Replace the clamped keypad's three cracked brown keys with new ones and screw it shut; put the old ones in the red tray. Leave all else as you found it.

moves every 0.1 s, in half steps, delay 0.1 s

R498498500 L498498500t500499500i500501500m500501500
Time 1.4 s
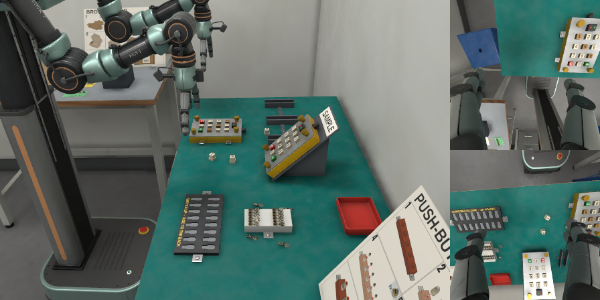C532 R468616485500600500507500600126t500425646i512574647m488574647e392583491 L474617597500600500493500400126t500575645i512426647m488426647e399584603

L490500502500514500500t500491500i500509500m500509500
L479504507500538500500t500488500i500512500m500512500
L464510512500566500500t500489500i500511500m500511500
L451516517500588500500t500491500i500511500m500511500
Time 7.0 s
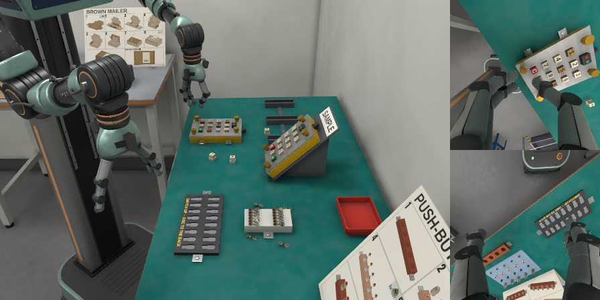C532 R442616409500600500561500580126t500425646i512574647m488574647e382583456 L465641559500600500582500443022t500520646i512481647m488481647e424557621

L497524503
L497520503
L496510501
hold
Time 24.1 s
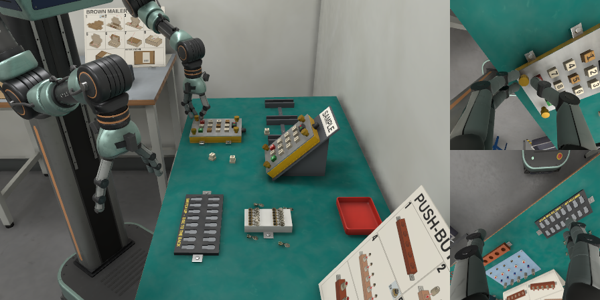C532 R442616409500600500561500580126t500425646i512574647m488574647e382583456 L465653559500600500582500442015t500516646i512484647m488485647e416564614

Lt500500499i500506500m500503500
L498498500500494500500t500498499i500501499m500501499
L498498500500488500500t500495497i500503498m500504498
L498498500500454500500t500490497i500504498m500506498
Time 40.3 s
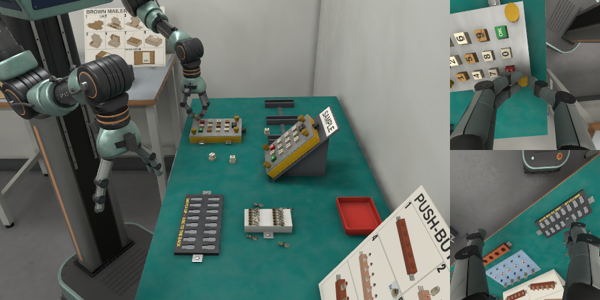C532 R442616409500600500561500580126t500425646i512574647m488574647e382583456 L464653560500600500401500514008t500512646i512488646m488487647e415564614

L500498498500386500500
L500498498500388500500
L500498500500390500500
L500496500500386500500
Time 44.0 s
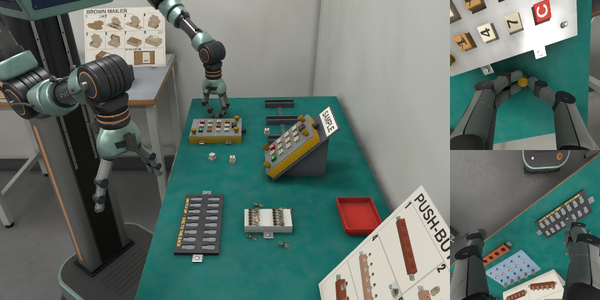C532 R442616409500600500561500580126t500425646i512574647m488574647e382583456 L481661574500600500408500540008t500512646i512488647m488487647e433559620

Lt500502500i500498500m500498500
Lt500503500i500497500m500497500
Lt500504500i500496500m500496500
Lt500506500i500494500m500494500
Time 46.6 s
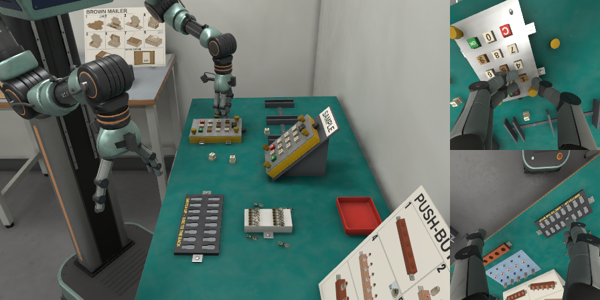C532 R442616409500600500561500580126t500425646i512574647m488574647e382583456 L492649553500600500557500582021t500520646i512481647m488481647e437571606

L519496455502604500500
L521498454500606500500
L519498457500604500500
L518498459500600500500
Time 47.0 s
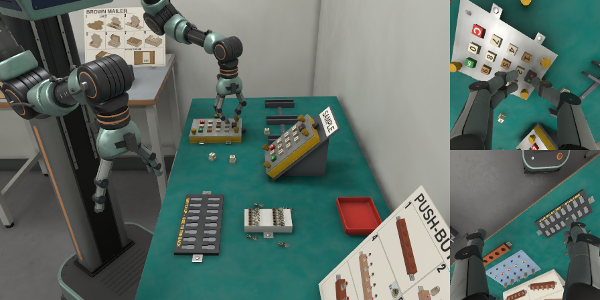C532 R442616409500600500561500580126t500425646i512574647m488574647e382583456 L496649545500600500596500529021t500520646i512481647m488481647e437577597

L515500464500586498500
L510504473500566498500
L506510482500542500500
L502520491500520500500
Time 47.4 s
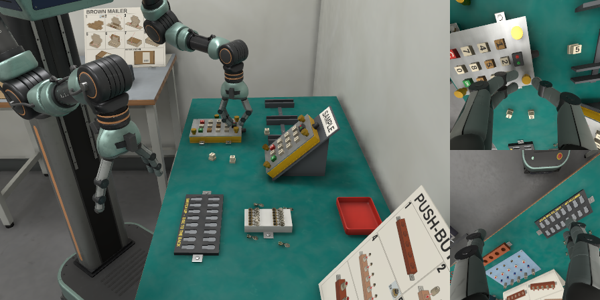C532 R442616409500600500561500580126t500425646i512574647m488574647e382583456 L499650537500600500594500467021t500520646i512481647m488481647e438581587

L500520498500508500500
L498510500
hold
hold
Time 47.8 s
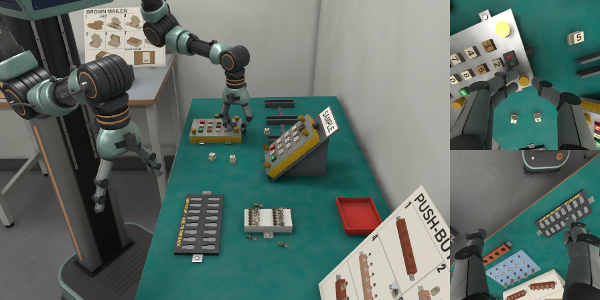C532 R442616409500600500561500580126t500425646i512574647m488574647e382583456 L500654536499600500591501458021t500520646i512481647m488481647e438583584

L498498500500498498500t500494499i500504500m500504500
Li500505500m500505500
L498498500500498500500t500494500i500505500m500505500
L498498500500496500500t500495500i500505500m500505500
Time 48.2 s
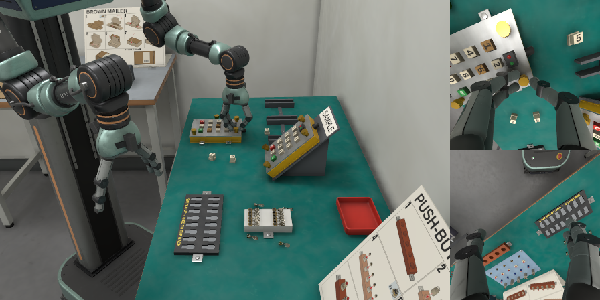C532 R442616409500600500561500580126t500425646i512574647m488574647e382583456 L500654536500600500591500458014t500515645i512485647m488484647e438583584

L498498500500494500500t500501500i500505500m500505500
L498498502500484500500t500501500i500505500m500502500
L498498502500444500500t500496498i500502499m500502499
L498498502500404500500t500490497i500503498m500504498
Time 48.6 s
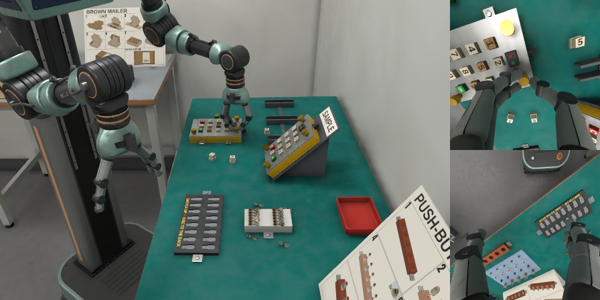C532 R442616409500600500561500580126t500425646i512574647m488574647e382583456 L500654536500600500595500470011t500515646i512488647m488487647e438583584

L498498502500388500500t500486495i500505497m500508496
L497498503500386500500i500506497m500509496
L494498501500386498500i500507497
L494498501500382498500
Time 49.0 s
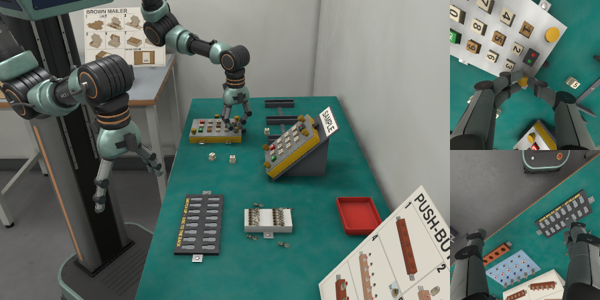C532 R442616409500600500561500580126t500425646i512574647m488574647e382583456 L500654536500600500587500550007t500512645i512488646m488487646e438582585

L494496501498384500500
L496496499498384500500
L496498499500382500500
L496496499500384500500
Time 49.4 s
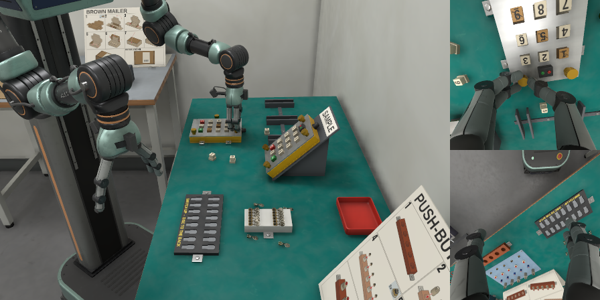C532 R442616409500600500561500580126t500425646i512574647m488574647e382583456 L499654537500600500518500598007t500512645i512489646m488487646e438582586

L496496499500382500500
L498498498500382500500
L498498498500384500500
L498496498500384500500
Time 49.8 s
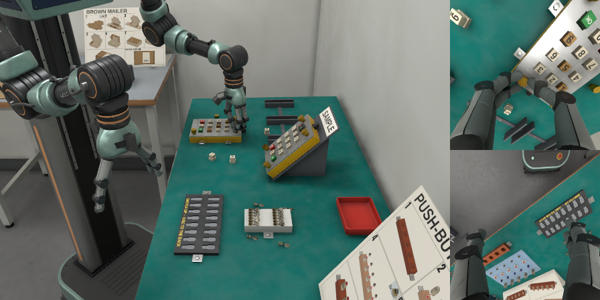C532 R442616409500600500561500580126t500425646i512574647m488574647e382583456 L499654536500600500436500577007t500512645i512489646m488487646e437582585

L500496498500382498500
L500498498500382498500
L500498498500384498500
L500498500498384500500
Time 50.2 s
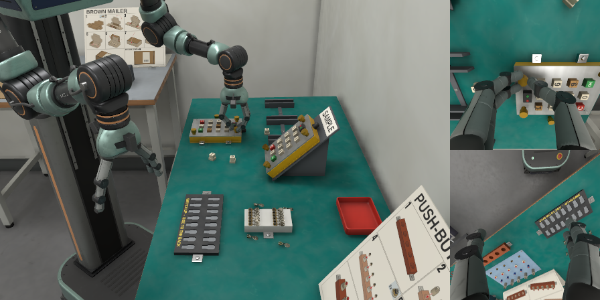C532 R442616409500600500561500580126t500425646i512574647m488574647e382583456 L499654536500600500400500499007t500512645i512489646m488487646e437583585

L500498500498384500500
L500498500500382500500
L500498500500384500500
L500498502500384500500
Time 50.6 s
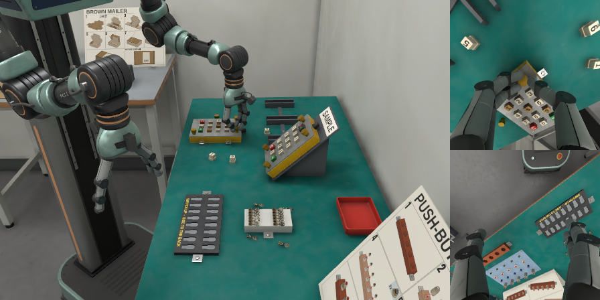C532 R442616409500600500561500579126t500425646i512574647m488574647e382583456 L499654535500600500436500423007t500512645i512489646m488487646e437583584

L500498502500382500500
L500498502500384500500
L498498502500384500500
L498496502500392500500
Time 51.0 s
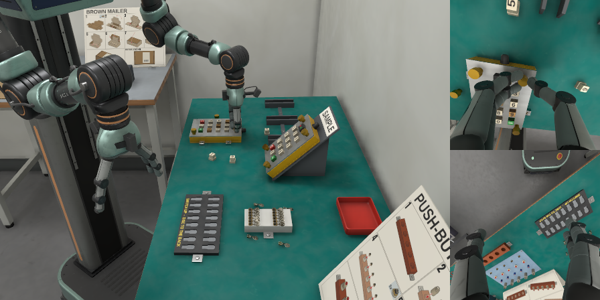C532 R442616409500600500561500580126t500425646i512574647m488574647e382583456 L500654535500600500518500402007t500512645i512489646m488487646e438583584

L498498502500432500500
hold
hold
hold
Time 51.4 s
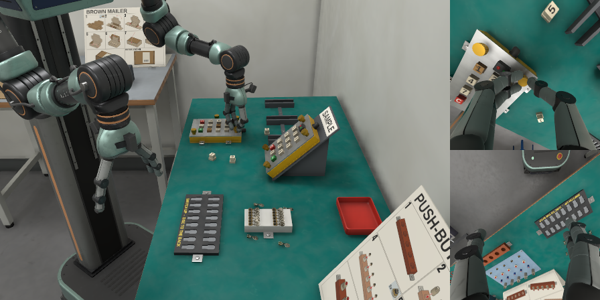C532 R442616409500600500561500580126t500425646i512574647m488574647e382583456 L500654535500600500556500417007t500512645i512489646m488487646e438583584

Lt500492497i500504499m500507498
L496496501500508500500t500497499i500502499m500502499
L496496501500548500500t500501500i500499500m500499500
L496496501500590500500t500502500i500498500m500498500
L496496501500608500500t500503500i500497500m500496500
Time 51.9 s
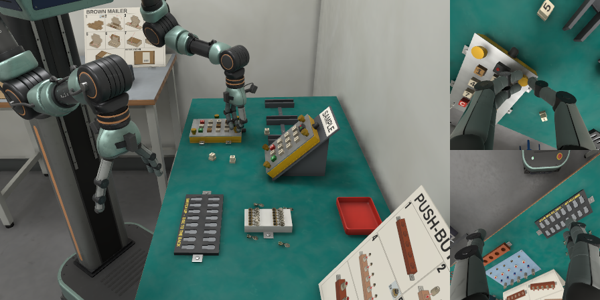C532 R442616409500600500561500580126t500425646i512574647m488574647e382583456 L500653535500600500543500410009t500513646i512488646m488487647e438583584

L496494499500612500500t500503500i500496500m500496500
L494496501500612500500t500502499i500497500m500497500
L496496501500614498500t500502499m500499500
L496498501500614498500i500499500
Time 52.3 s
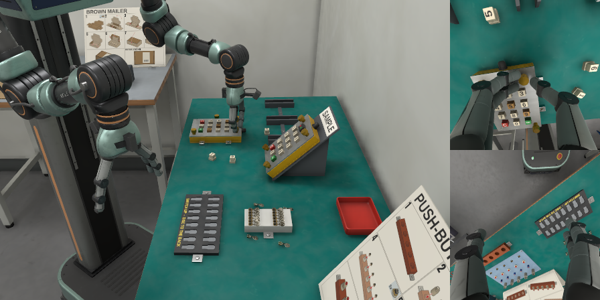C532 R442616409500600500561500580126t500425646i512574647m488574647e382583456 L499653536500600500464500407016t500517646i512484646m488483647e438583585

L496498501500614500500i500499500
L496498501500612500500
L498498502500612500500i500499500
L498498502500610500500
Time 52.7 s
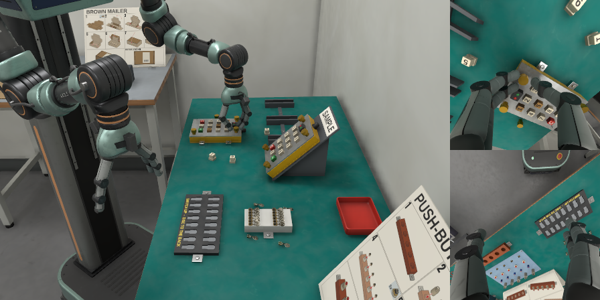C532 R442616409500600500561500580126t500425646i512574647m488574647e382583456 L499653536500600500406500466018t500518645i512483646m488482647e437582585

L498498502500612500500
L498498502500610500500
L498498502500612500500
L498498502500614498500
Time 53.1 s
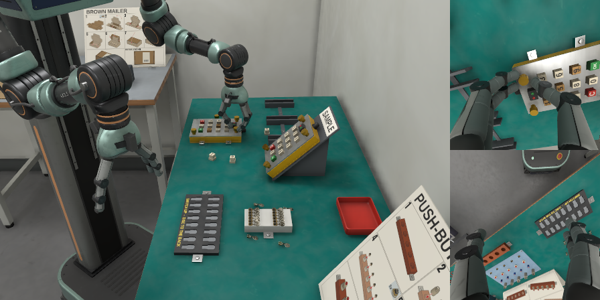C532 R442616409500600500561500580126t500425646i512574647m488574647e382583456 L499653536500600500411500546018t500518645i512483646m488482647e438582585

L498498502500612498500
L500498502500612500500
L500498500502612500500
L500498500502610500500
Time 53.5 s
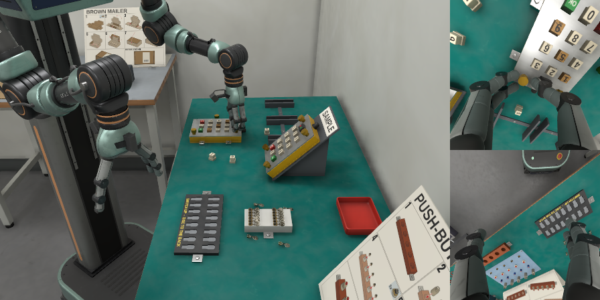C532 R442616409500600500561500580126t500425646i512574647m488574647e382583456 L499653537500600500477500597018t500518645i512483646m488482647e438582586

L500498500500612500500
L500498500500610500500
L500498500500614500500
L500498498500612500500
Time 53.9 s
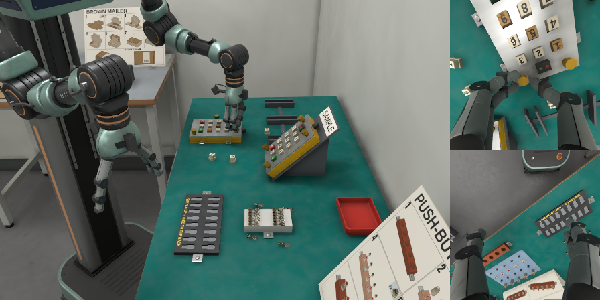C532 R442616409500600500561500580126t500425646i512574647m488574647e382583456 L500653537500600500556500583018t500518645i512483646m488482647e438582586

L500500498500612500500
L500500498500612500500
L500500498500612500500
L498502498500612498500
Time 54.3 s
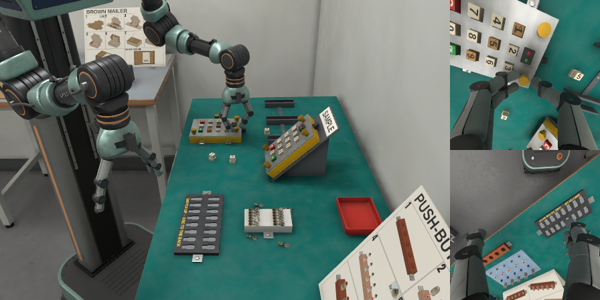C532 R442616409500600500561500580126t500425646i512574647m488574647e382583456 L500653536500600500599500514018t500518645i512483646m488482647e438582585

L498502498500580498500
L498498500500536500500
hold
L498498500
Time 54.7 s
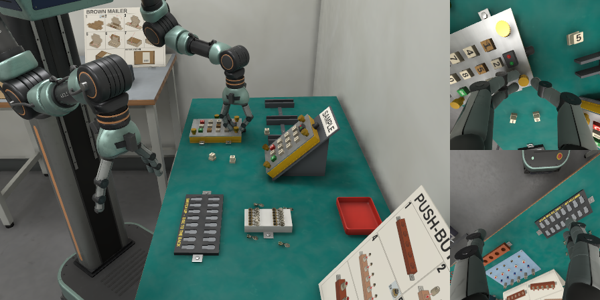C532 R442616409500600500561500580126t500425646i512574647m488574647e382583456 L500654536500600500591500458018t500518645i512483646m488482647e438582585

Lt500499500i500501500m500502500
Lt500496500i500504500m500505500
hold
L498498500500498500500t500496500i500504500m500505500
L498498500500496500500t500496500i500505500m500505500
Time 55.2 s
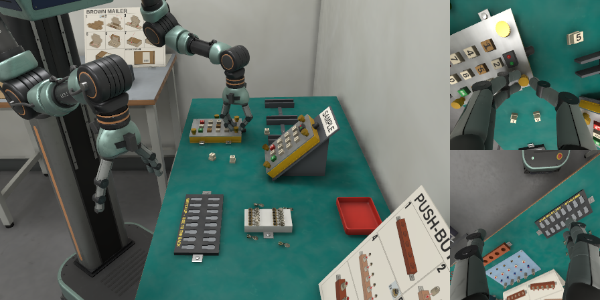C532 R442616409500600500561500580126t500425646i512574647m488574647e382583456 L500654536500600500591500458012t500515645i512486646m488486647e438582585

L498498500500494500500t500501500m500502500
L498498500500490498500t500499500i500501500
L498498502500458498500t500496499i500502499m500503499
L498498502500414500500t500493497i500503498m500505497
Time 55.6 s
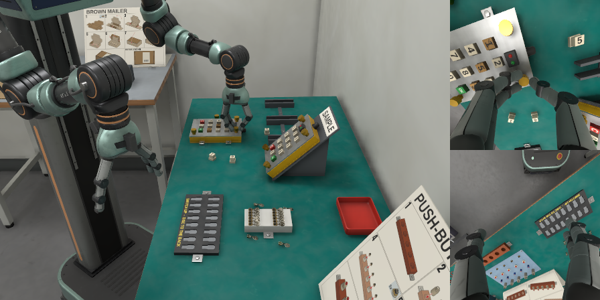C532 R442616409500600500561500580126t500425646i512574647m488574647e382583456 L500653536500600500594499466011t500515646i512488647m488487647e438582585

L498500502500390500500m500506497
L498498502500386500500t500493497i500503498m500507497
L497498503500384500500i500504499
L497498503500382500500t500493497i500505498m500508497
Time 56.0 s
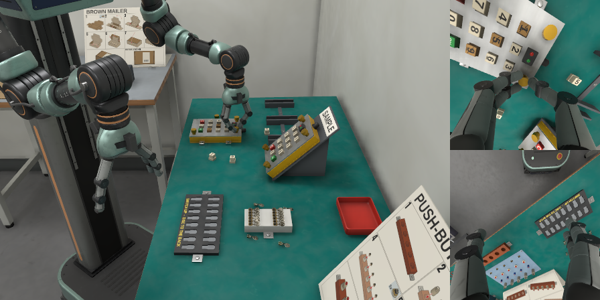C532 R442616409500600500561500580126t500425646i512574647m488574647e382583456 L500654536500600500590500544008t500513645i512488646m488487647e438582585

L496498501500382500500
L496498501500382500500
L496498501500382500500
L496498501498384500500i500504499
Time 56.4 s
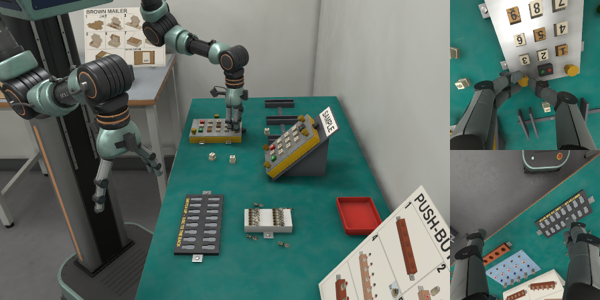C532 R442616409500600500561500580126t500425646i512574647m488574647e382583456 L500654536500600500512500599008t500513645i512489646m488488646e438582585

L496498501498384500500
L496498499500384500500
L496498499500384500500
L496498499500384500500
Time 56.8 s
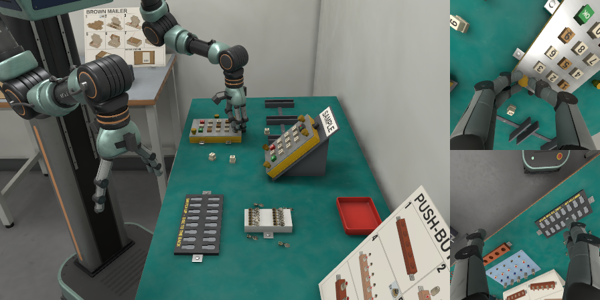C532 R442616409500600500561500580126t500425646i512574647m488574647e382583456 L499654536500600500440500580008t500513645i512489646m488488646e438582585

L498498498500384500500
L498498498500382500500
L498498498500384500500
L498498498500384500500
